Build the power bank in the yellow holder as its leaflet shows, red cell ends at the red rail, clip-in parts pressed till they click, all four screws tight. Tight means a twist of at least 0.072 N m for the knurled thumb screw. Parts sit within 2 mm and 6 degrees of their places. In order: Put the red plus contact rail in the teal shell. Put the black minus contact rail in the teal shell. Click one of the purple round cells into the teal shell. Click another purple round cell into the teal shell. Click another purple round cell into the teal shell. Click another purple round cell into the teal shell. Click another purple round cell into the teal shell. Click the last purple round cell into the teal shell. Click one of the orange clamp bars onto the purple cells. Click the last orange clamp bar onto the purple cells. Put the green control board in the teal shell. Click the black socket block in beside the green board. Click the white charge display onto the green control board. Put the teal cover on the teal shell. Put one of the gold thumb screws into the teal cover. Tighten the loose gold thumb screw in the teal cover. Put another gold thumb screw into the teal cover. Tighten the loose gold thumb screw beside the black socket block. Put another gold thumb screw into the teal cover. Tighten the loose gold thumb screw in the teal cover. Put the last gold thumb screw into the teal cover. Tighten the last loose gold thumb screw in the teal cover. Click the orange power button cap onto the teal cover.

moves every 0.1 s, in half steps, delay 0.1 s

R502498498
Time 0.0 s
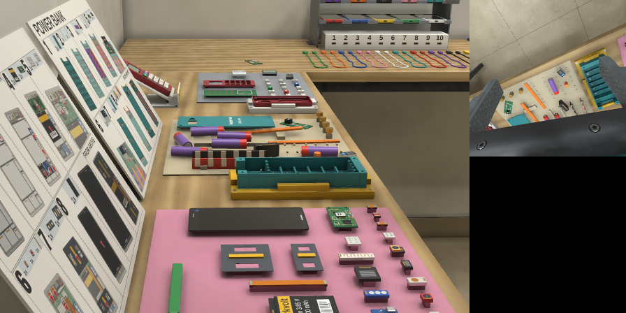C518 R579527532500600500481500402110

E501510
E502534
E505568
E507602
E509625
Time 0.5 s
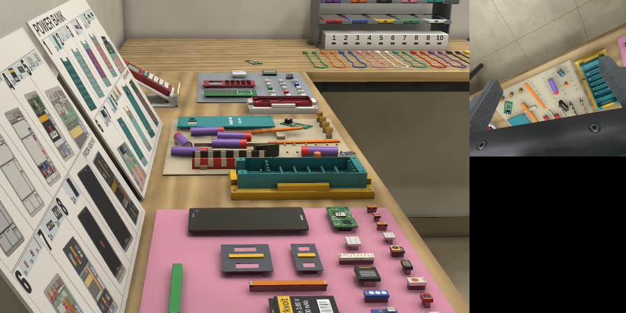C518 R579527532500600500481500402110

E510634
E509625
E508599
E505562
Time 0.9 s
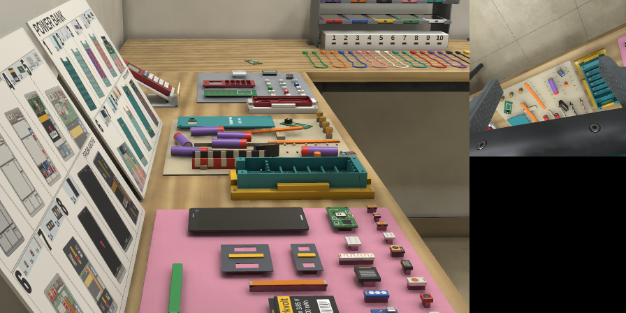C518 R579527532500600500481500402110

hold
hold
hold
hold
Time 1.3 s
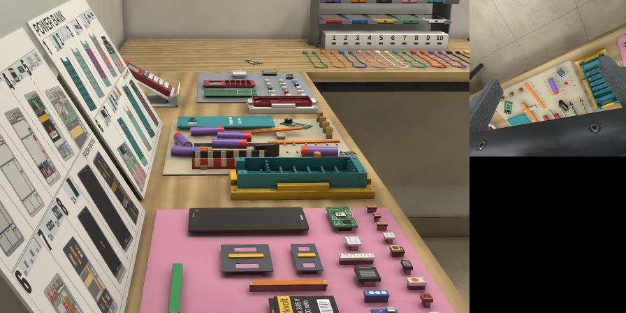C518 R579527532500600500481500402110

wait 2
R489502496500500500460
R475508497500498500460
R444518496500496500460
R416530496500492500460
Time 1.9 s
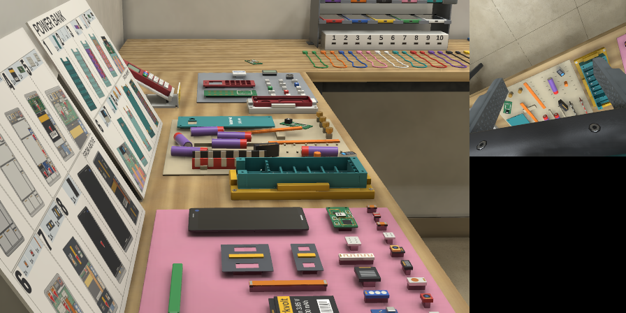C518 R577528532500600500482500402076

R389540494500490500460
R371548492500490500468
R363550491500490502500
R359552492500490502500
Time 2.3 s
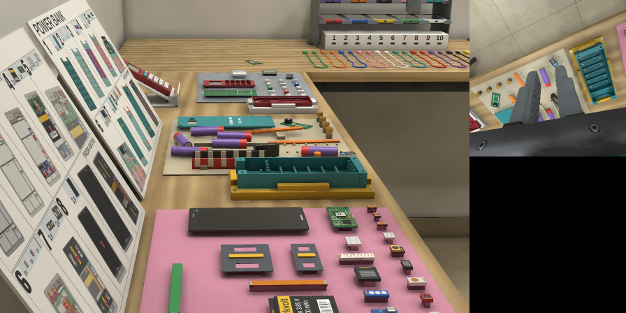C518 R561534532501600500486500401016

R360552492500490502500
R358552493500488502500
R358552493500488502500
R359552493500488502500
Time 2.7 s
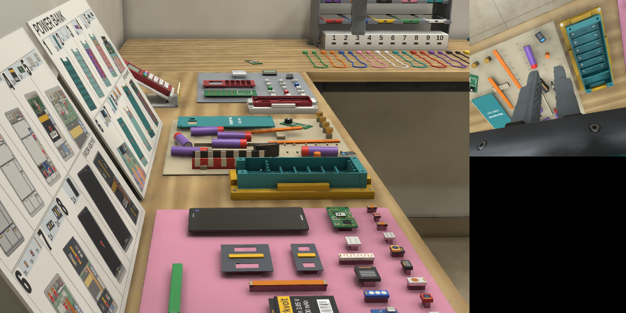C518 R536543531500600500493500400016

R359552492500490500500
R359554492500490500500
R366560494500490500500
R374568494500490502500
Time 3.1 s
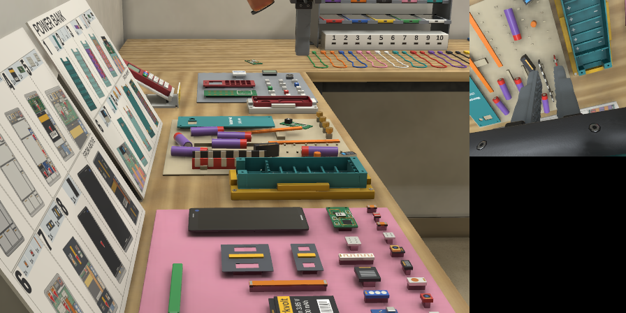C518 R515552530501600500499500400016

R398582494500492502500
R420596494500494502500
R444606496
R456610495500496502500
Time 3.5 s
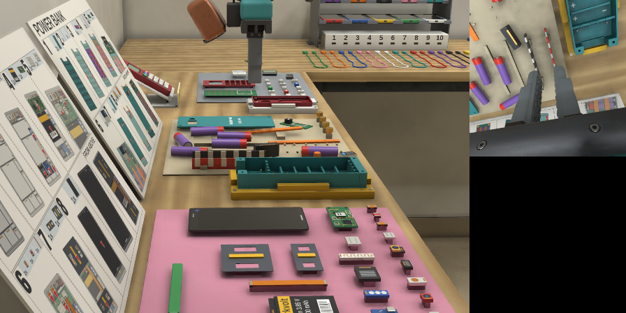C518 R500566530500600500502500400016

R466606495
R470596495
R478576497500498500500
R486552498
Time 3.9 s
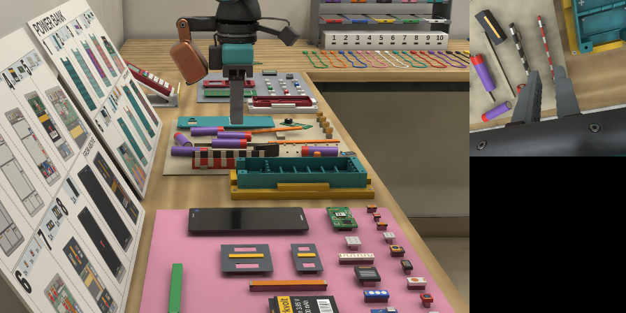C518 R495581529500600500504500400016

R492530498
R498514498
hold
hold
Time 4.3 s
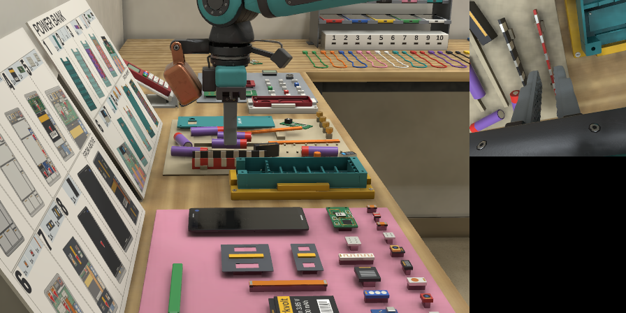C518 R494586529500600500504500400016

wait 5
R502494496
R502492496
hold
hold
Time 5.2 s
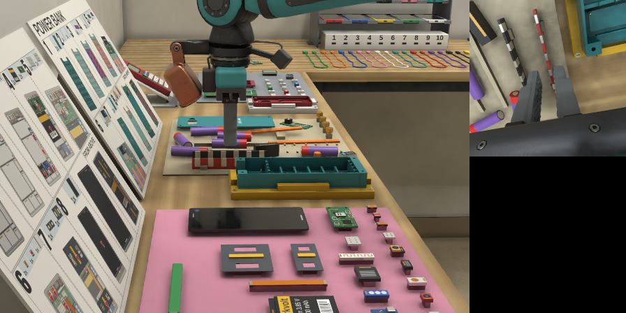C518 R494585529500600500504500400016

hold
hold
R502504498
R504510496
R504522496500498500500
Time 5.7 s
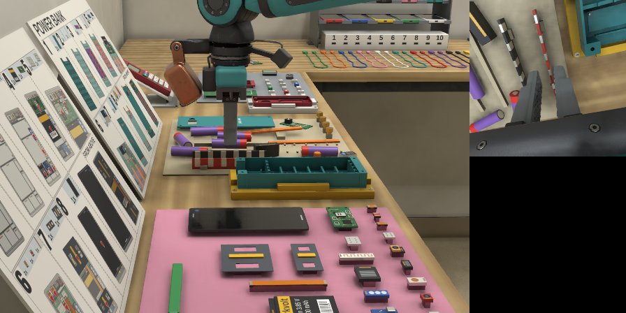C518 R494586529500600500504500400016

R504532496
R502536498
R502534498
R502522498
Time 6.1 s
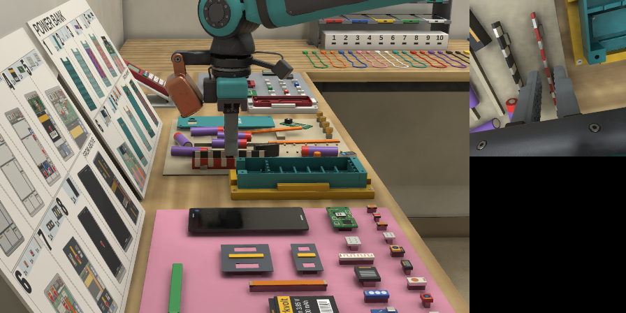C518 R494591529500600500505500400016

R502512498
hold
hold
R502498498502500500484
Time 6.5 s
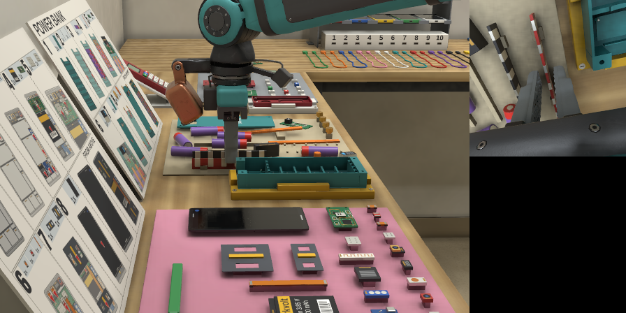C518 R494593529500600500505500400014

hold
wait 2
R500496498
hold
hold
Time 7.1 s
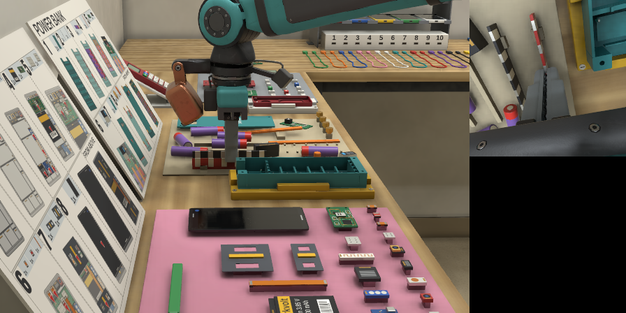C518 R494593529500600500505500400002

R500484498
R502468498
R502440496
R506418496
R518400491
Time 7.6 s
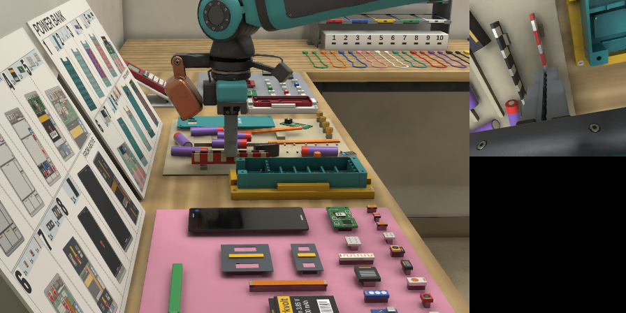C518 R494588529500600500505500400002

R537396486
R567420475
R598454465
R618494458
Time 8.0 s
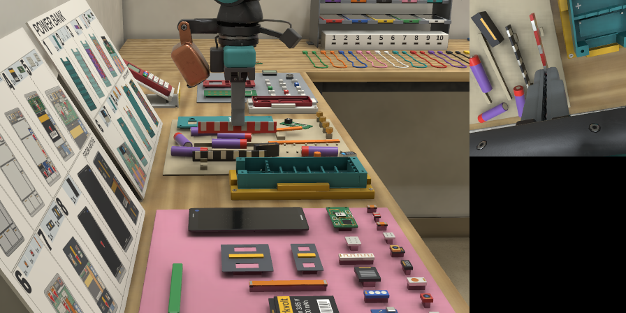C518 R500574527500600500505500400002

R624522454
R612540457
R596548462
R571542473
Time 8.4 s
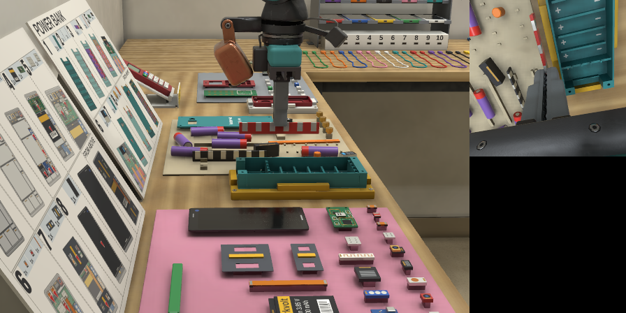C518 R518577521500600501505501400002

R549532482
R529518489
hold
hold
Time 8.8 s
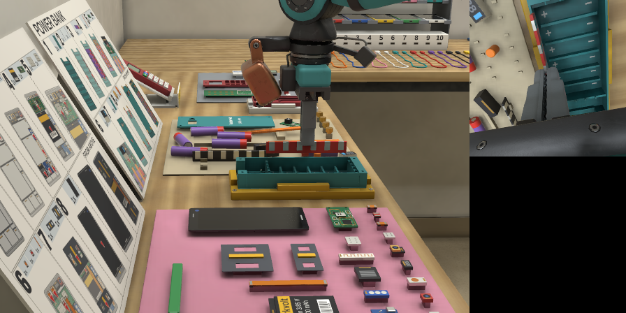C518 R525583518500600500505500400002

hold
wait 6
R500500500
R500504500
R500510500
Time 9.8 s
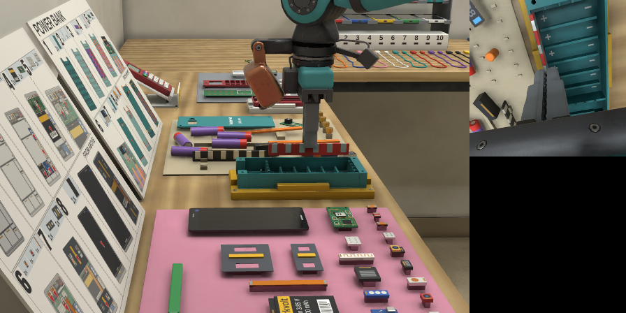C518 R526583518500600500505500400002

R500514498
R502518498
R502518498
R502516498
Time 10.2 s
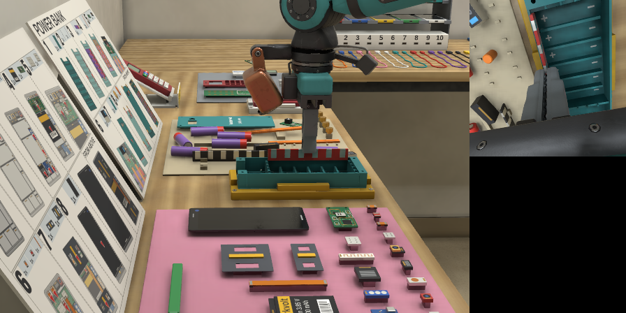C518 R526586518500600500505500400002

hold
hold
hold
hold
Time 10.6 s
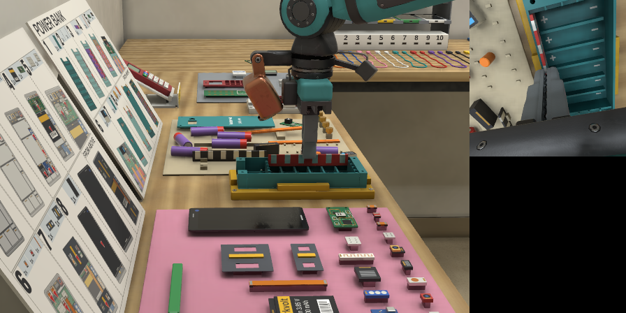C518 R526588518500600500505500400002

R502498498500500502511
hold
hold
hold
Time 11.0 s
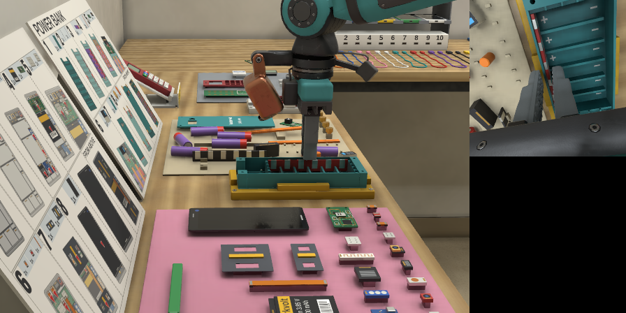C518 R526588518500600500505500400013

hold
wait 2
R498486500
R492476504
R471468517
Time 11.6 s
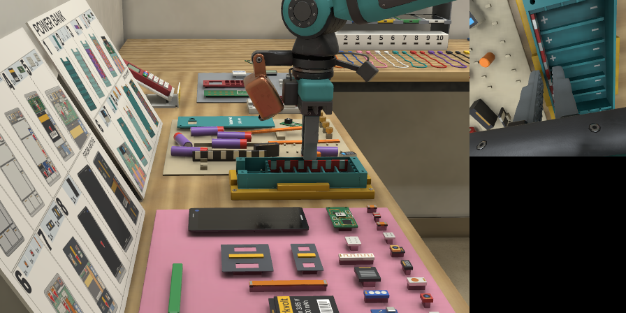C518 R525587518500600500505500400013

R446470534500500500503
R420480550
R401494563
R393504571
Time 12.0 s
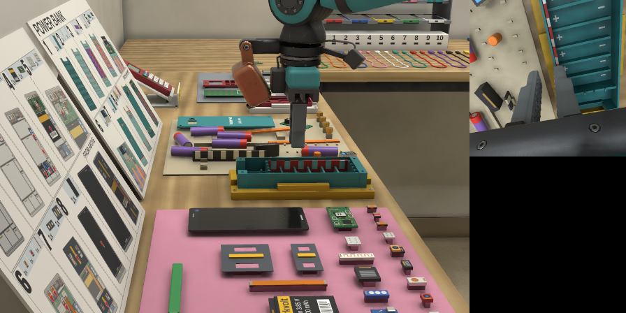C518 R515583525500600500505500400016

R393510571
R401512563
R415512554
R438510539
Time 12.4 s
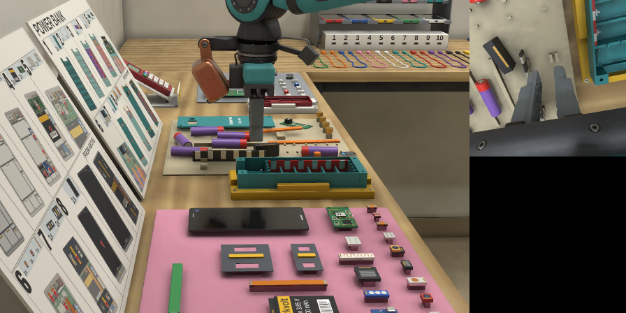C518 R499585535500600500505500400016

R459506526
R477504515
R490500506
hold
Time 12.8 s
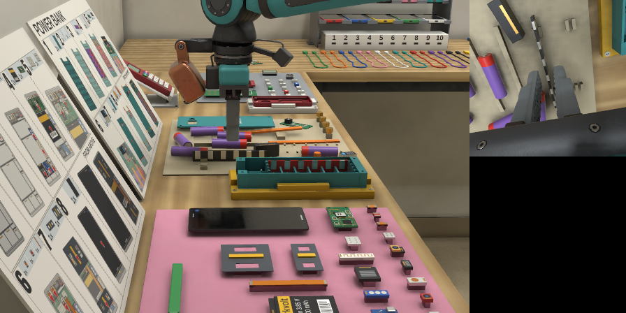C518 R494587539500600500505500400016

hold
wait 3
R500502498
R500510498
R500520498
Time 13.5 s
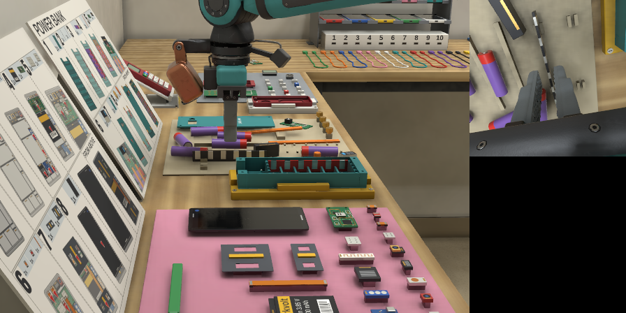C518 R494587539500600500505500400016

R502526498
R502526498
R502524498
R502518498
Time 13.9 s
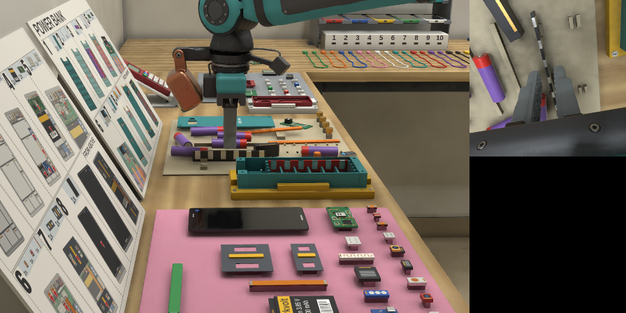C518 R494591539500600500505500400016

hold
hold
hold
R502496498500500500484
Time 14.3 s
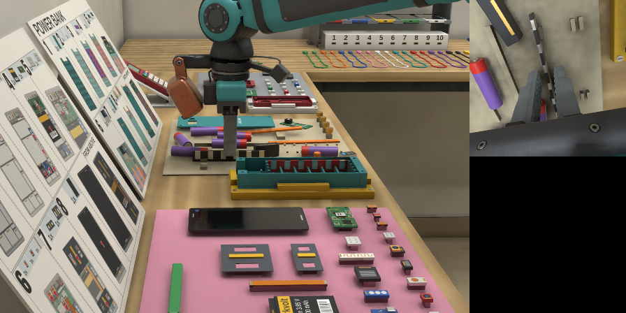C518 R494593539500600500505500400016

hold
hold
hold
hold
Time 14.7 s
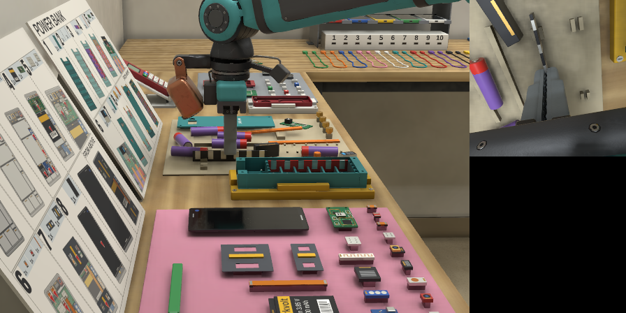C518 R494593539500600500505500400002

hold
R500482498
R500466498
R502436496
R506412492
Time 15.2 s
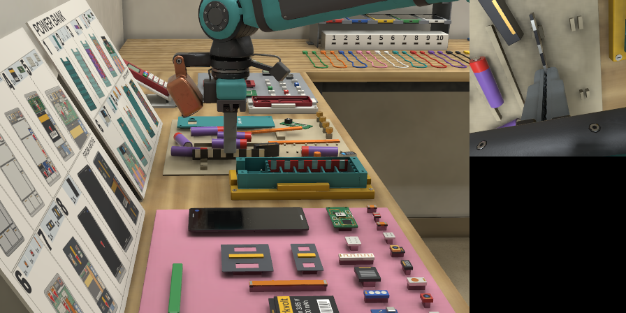C518 R494591539500600500505500400002

R521398477
R536396460
R557420433
R576448410
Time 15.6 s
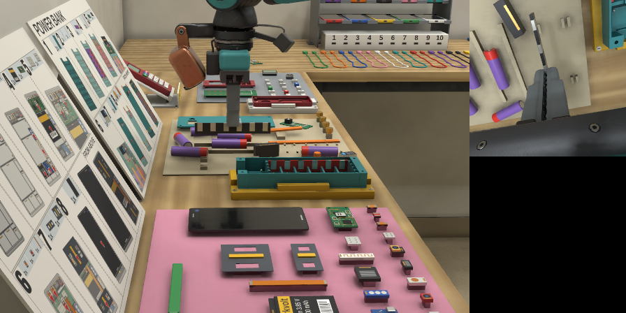C518 R497577536500600500505500400002

R591480392
R600504383
R602520381
R600530385
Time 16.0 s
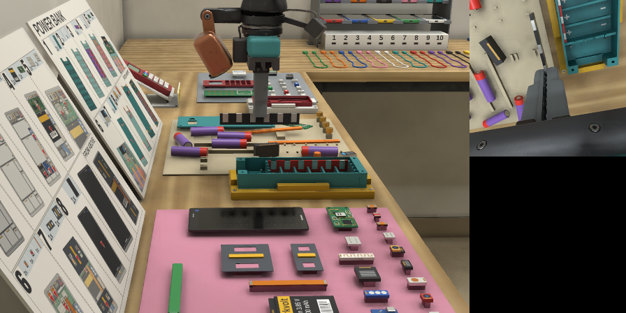C518 R510573520500600500505500400002

R589540398
R574544411
R555542435
R538532456
